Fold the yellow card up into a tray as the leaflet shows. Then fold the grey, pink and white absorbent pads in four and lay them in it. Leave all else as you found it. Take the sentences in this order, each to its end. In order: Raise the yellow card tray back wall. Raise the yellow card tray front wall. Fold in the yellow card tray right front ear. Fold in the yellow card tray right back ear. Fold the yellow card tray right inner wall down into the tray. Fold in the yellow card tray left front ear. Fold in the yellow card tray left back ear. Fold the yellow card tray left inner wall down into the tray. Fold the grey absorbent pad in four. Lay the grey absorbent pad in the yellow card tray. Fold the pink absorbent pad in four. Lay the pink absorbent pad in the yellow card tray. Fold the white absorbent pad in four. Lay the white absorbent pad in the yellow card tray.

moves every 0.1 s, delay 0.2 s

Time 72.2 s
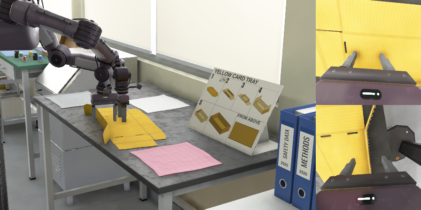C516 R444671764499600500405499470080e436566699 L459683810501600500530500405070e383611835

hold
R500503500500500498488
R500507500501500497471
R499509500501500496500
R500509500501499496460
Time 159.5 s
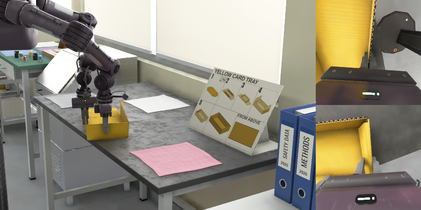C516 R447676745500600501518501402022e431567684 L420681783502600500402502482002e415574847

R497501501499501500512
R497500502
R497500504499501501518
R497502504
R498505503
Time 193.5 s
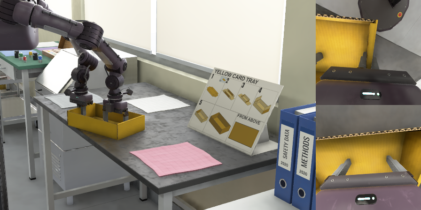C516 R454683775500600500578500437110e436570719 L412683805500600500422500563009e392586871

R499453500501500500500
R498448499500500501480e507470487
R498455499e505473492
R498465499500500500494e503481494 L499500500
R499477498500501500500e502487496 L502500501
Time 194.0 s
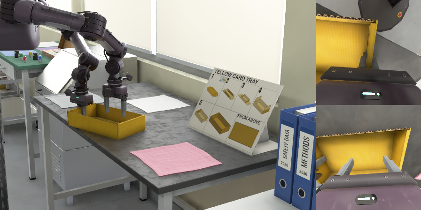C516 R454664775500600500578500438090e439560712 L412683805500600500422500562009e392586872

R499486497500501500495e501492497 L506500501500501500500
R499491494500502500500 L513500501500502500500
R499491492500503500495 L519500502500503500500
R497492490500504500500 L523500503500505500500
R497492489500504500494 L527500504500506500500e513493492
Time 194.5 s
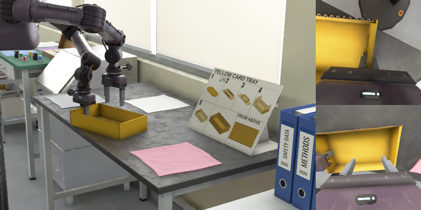C516 R454653773500600500577500436075e440553708 L417683806500600500424500565009e393585871

R497493487500505500500 L531500504500506500500
R497493486500505500496 L534500505500506500500
R497494485500505500500 L535500505500506500500
R497494484500506501495 L536500505500506500500
R496495484500507501500 L537500505500507500500
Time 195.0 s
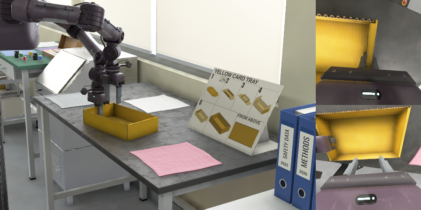C516 R453649767500600500571500429065e439551701 L434683809500600500432500573009e399582867

R496496484500506500497 L537500505500507500500
R496496484499506500500 L535500505500506500500
R496496484499506500497 L532500504500506499500
R497497485500506500500 L529500503500506499500
R497497486500506500500 L527500503500505500500
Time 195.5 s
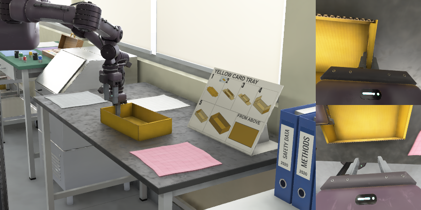C516 R451647758499600500561500421054e437550692 L455683811500600500442500581009e407579858

R497498487500505500500 L523500503500503500500
R497498489500504500497 L518500502500503500500
R497499490500504500500 L511500501
R497499492500504500500 L505500501500501500500
hold
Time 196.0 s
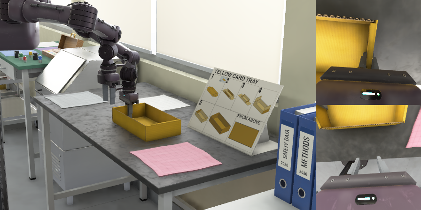C516 R450645750500600500553500415051e435549685 L468683813500600500449500586009e413577848

L499500501
hold
hold
L499500501500500500517
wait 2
L498500500
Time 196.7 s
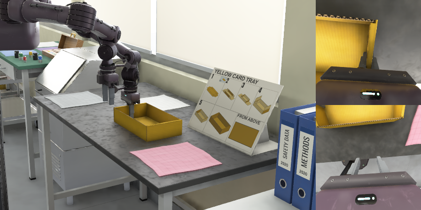C516 R450645749499600500551501414051e434549682 L469683813500600500449500586009e413577846

R499499500
hold
L498498500
L498491500
L499482501
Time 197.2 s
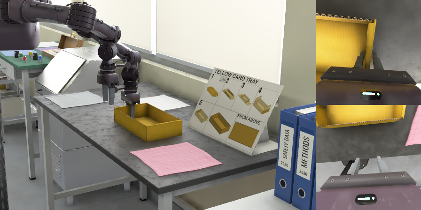C516 R450645749499600500551501414051e434549682 L469683813500600500449500586026e413577846

L499473501
L498468500
L499467500
L499470500500500500474
L499480500
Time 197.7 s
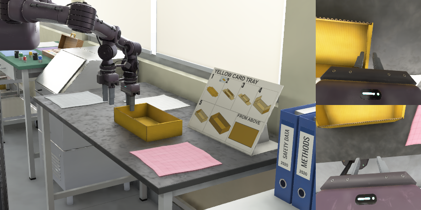C516 R450645749499600500551501414051e434549682 L469671813500600500449500586026e414572852

R499500500 L498491500
hold
hold
L499499500
hold
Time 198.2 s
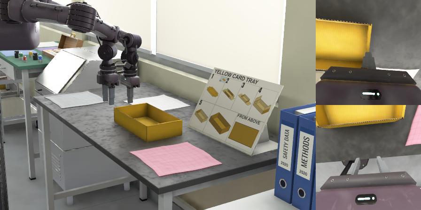C516 R450646749499600500551501414051e434549682 L469663813500600500449500586000e414569855

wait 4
L498499501
L497499501
hold
hold
hold
L499504499
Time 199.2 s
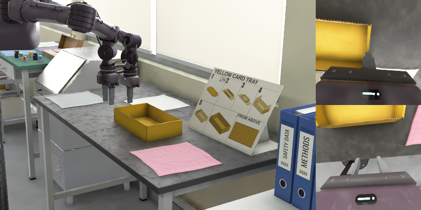C516 R450646749499600500551501414051e434549682 L469663813500600500449500586000e414569856

L499509499
L499509500
L499507500
L499506500
L498508501
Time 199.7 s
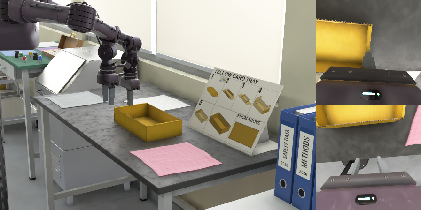C516 R450645749499600500551501414051e434549682 L469666813500600500449500586000e414570854

L498509501
hold
hold
R504500502500503500500 L498497501500500500510
R508501503500507500500 L498485501500500500521
R509501505500510500500 L497477501500502500500e503485506
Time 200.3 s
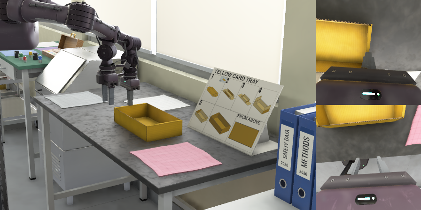C516 R450645749500600500551500414051e434549683 L469666813500600500449500586000e414570854

R509501505500511500500 L493475502500506500529e502484508
R510501505500512500500 L489476503500510500500e500484510
R511501505500512499500 L487478505500514500511e499481512
R512502506500512499500 L486481505500516500500e499480511
R511502505500511500500 L485485505500516501506e498481510
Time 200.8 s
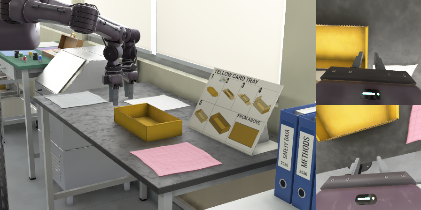C516 R456647751499600500534501406051e435551686 L467656814500600500457500590034e414563859

R509502504500509500500 L487488505500514501500e498485508
R506501502500506500500 L489492504500511500500
R502500501500503500500 L493495501500506500500
hold
hold
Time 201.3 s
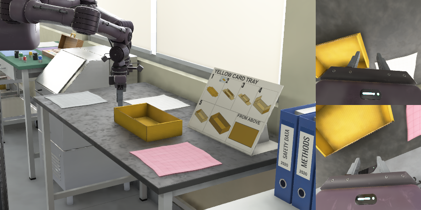C516 R462648754499600500516501401051e436552689 L460648816500600500483500599050e412554866

L499500500
B500501501
B500506509
B499515524
B498526540
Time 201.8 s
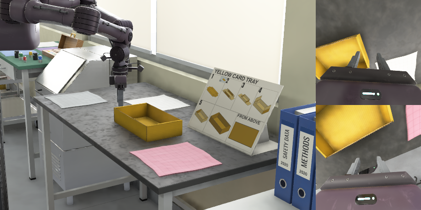C516 R462648754499600501515501401051e436552690 L460648816500600500485500599050e411554867

B498534552
B497540561
B497543566
B497542565
B497538559
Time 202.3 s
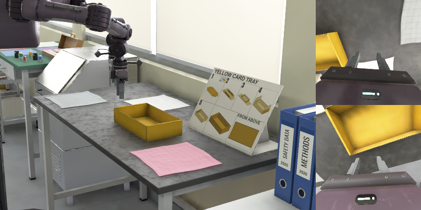C516 R459648789499600500531501405051e444552722 L446648850500600500469500595050e390554892

B497531549
B498523536
B499513521
hold
hold
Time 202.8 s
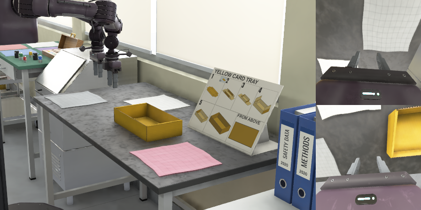C516 R446648832499600500550500413051e446552762 L421648890500600499450501586050e358554918

hold
hold
hold
hold
hold
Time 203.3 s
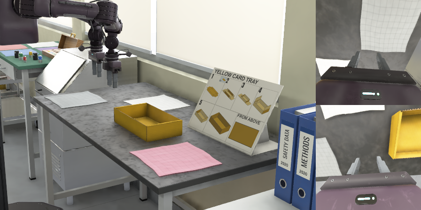C516 R446648832499600500551501414051e446552764 L421648890500600500449500586050e357554919

hold
hold
hold
R495500503500504500500 L495500502500496500500
R491501507500508500500 L491501505500492500500
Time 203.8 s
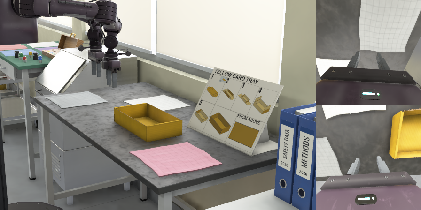C516 R445648833499600500551501414051e446552765 L420648891500600500449500586050e356554919

R489502509500509500500 L488503507500490500500
R489503510500510500500 L487503508500489500500
R488503511500512500500 L487503507500488500500
R487503511500513499503 L486503508500487500503
R486504512500514499500 L485504509500486500500
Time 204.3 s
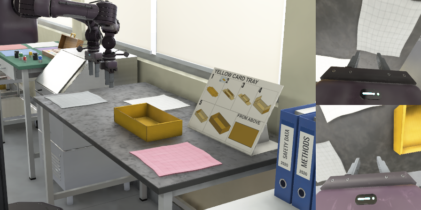C516 R442649837499600500539501408051e445555768 L416649894500600500437500577050e352555922

R485504513500515500500e497502516 L485504509500485500500
R485504514500516500500 L484504509500484500500
R485504514500516500500 L483504510501483500500
R483505514500516500500 L482504510501483500500
R483504515500517500500e494504519 L482504510500483500500
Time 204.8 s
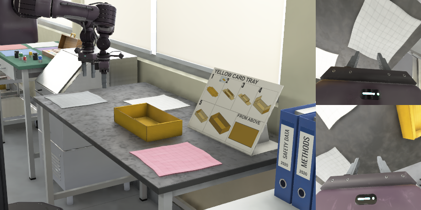C516 R434652845500600500511500401054e444557776 L408652899500600500418500557053e344557925

R483504515500518500500e493503521 L482505510500482500500
R484504515500518500503e492506519 L482505511500482500503
R483505515500517500500e492505518 L482505511500482500500
R483505515500517499500e492500519 L482504511500482500500
R483505514500517499500e491502519 L482504510500483500500
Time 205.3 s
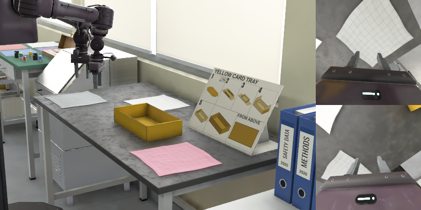C516 R425655853499600500478500403054e440561786 L398655905500600500403500525053e333559929

R484504514500517500500 L482504510500483500500
R484504514500517500500 L483504509500483500500
R484504514501516500500 L483504509500483500500
R485504513501515500500 L484504509501484500500
R486504512500515500503e488503517 L485504509501485500503
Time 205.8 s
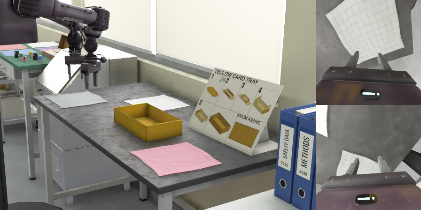C516 R416658862500600500447500415057e435563796 L388658912500600500400500491056e323560931

R487504511500514500500e488502517 L485503508500486500500
R487503511500513500500 L486503508500486500500
R488503510500512500500 L487503506500487500500
R489502509500511500500 L488502506500489500500
R490502507501510500500 L490502506500490500500
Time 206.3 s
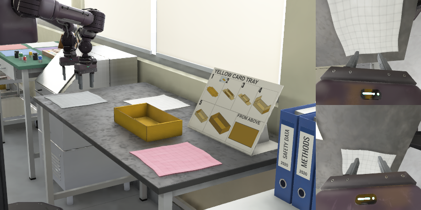C516 R408660870500600500425500434057e429566804 L380660917500600500407500462056e314559931

R492502505501509500500 L492502504500492500500
R495501503500505500500 L495500501500495500500
hold
L500499499
hold
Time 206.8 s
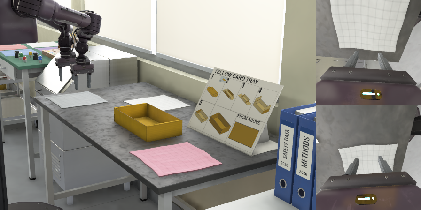C516 R403662874500600500415500447060e424569808 L375662920500600500415500447059e309559931

R500499498
hold
R500498498 L500499498
hold
R500499498 L500499498
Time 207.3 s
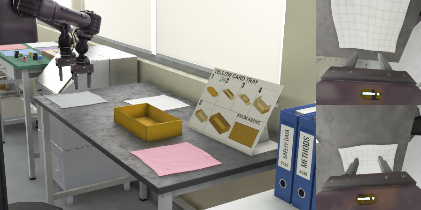C516 R404662874500600500415500447060e424569808 L375662920500600500415500447059e309559931

hold
hold
R500512498 L500511498
R501524498 L500524498
R502530498 L499531499
R502531499 L499531499e514512497
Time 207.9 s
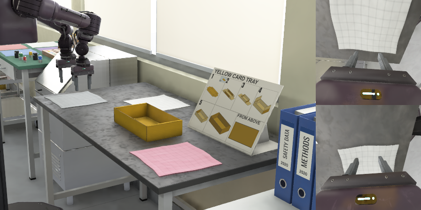C516 R404665874500600500415500447060e424570808 L375665920500600500415500447059e310560931

R501528498 L499527498e513510497
R500522498 L500521498
R500515498 L499516498
R500510498 L499510499
R500506498 L500505499
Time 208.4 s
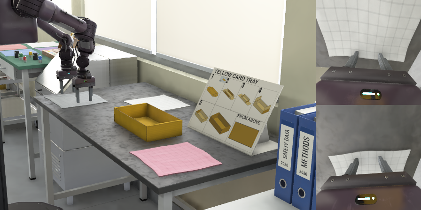C516 R405681874500600500415499447060e418577809 L375681920500600500415500447059e316566929

R499504499 L500503498
L500502499
hold
hold
R499501498500500500490 L500501499500500500490
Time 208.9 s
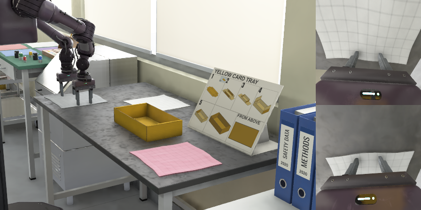C516 R405683874500600500415500447060e417578810 L375683920500600500415500447059e317568929

R499501498500500500490 L500501499500500500490
R500501498500500500490 L500501499500500500490
hold
hold
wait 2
L499501499
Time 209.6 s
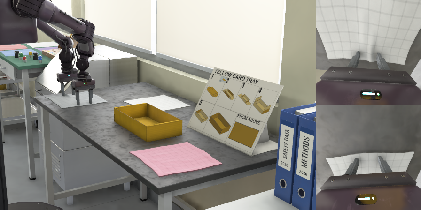C516 R405683874500600500415500447053e416579810 L376683920500600500415500447049e317568929

R500501498500500500492 L499501499500500500492
hold
hold
hold
hold
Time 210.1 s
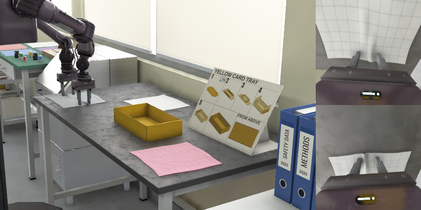C516 R405683874500600500415500447042e416579810 L376683920500600500415500447049e317568929

hold
R500501498500501500490 L499501499500500500490
R500501498500501500490 L499501499500500500490
R500501498500500500490
hold
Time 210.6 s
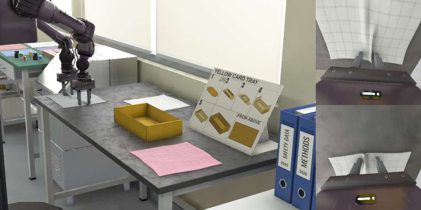C516 R405683874500600500415500447042e416579810 L376683920500600500415500447032e317568929

hold
hold
R500501498500500500492 L499501499500500500493
hold
L498501499501500501493
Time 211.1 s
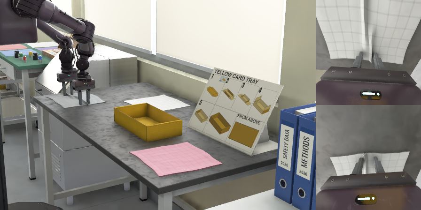C516 R405683874500600500415500447032e416579810 L376683920500600500415500447032e317568929

hold
L499501499500500500500
hold
hold
R500501498500500500490 L499501499500500500490
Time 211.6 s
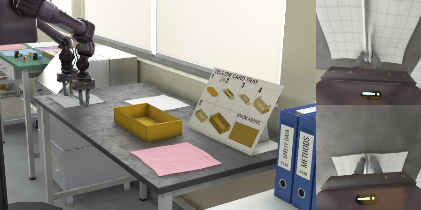C516 R405683874500600500415500447025e416579810 L376683920500600500415500448025e317568929

R500501498500500500490 L499501499500500500490
R500501498500501500490
hold
R500501498500500500500
R500501498500500500494 L498501499500500501493
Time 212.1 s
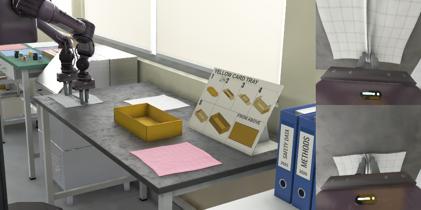C516 R405683874500600500415500447015e416579810 L376683920501600500415501448016e317568929

hold
hold
hold
R500501498500500500495
R500501498500500500495
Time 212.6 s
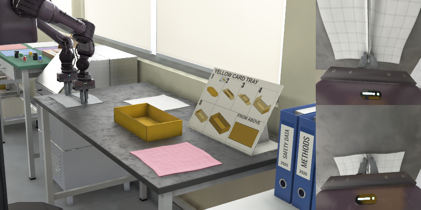C516 R405683874500600500415500447010e416579810 L376683920500600500415500448009e317568929

hold
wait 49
R500492498 L499493499
R500483498 L499483499
R500476499 L499476499
R499473498 L499473498
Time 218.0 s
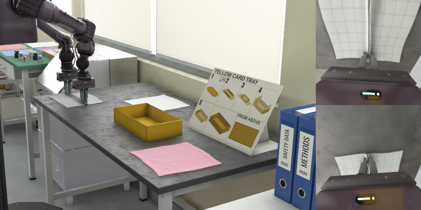C516 R405681874500600500415500447007e417578809 L376681920500600500415500448009e317567929

R499471498 L500471499
R500471498e509484500 L499471499
R500473498e508484501 L499473499
R500475498e506483502 L500474499
R502476495500500500500e508480500 L503476496
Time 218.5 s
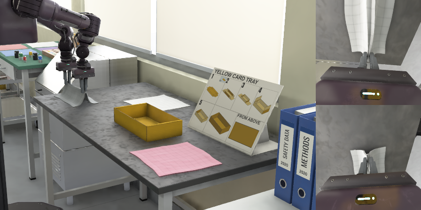C516 R405666874500600500415500448007e423571807 L375666920500600500415500447009e312561931

R505476491e511477497 L506476492501500499500
R509478485501500499500e515477490 L510477485
R512479480e516477487 L514479482501500499500
R514484478500500499500e515478484 L516484480501500499500
R515489478500500498500e513485483 L517489479501500498500
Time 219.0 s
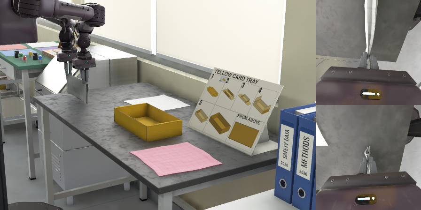C516 R408653870501600501415502448007e430560804 L379653916501600501415501448009e311557932

R516494478501500498500e512493481 L518494479501500498500
R518498478e512496478 L518498479501500499500
R521500477501500498500e512495476 L521499477501500498500
R524500475 L524499475501501498500e531499496
R526499473501500498500 L527499473502501498500e537495494
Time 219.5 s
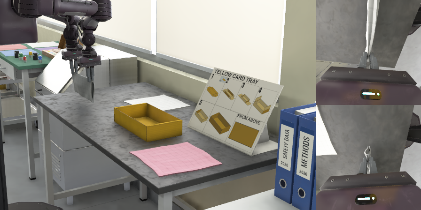C516 R418649858504600503415505448007e438552793 L389649904504600503415505448009e321559931

R528499472502500497500 L528499473502500497500e536499491
R528500472 L528499473502500497500e535501489
R529500473501500498500 L529499472e539497486
R529499473501501497500 L529499474501500498500e537497484
R528499474502501497500e504501468 L529499475501500497500e533501482
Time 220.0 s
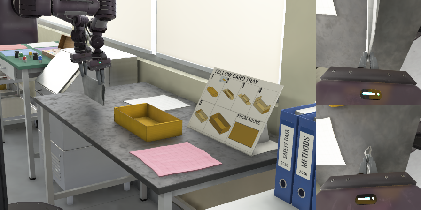C516 R433649843508600505415509448007e444549777 L405649890509599506415510449009e339558927

R526499475502500497500 L527500476502500497500
R526500476501500497500 L526499477502501497500
R524499479501500498500 L523499479
R520499482501500498500 L520499482501500498500
R517499485501500498500 L517499485
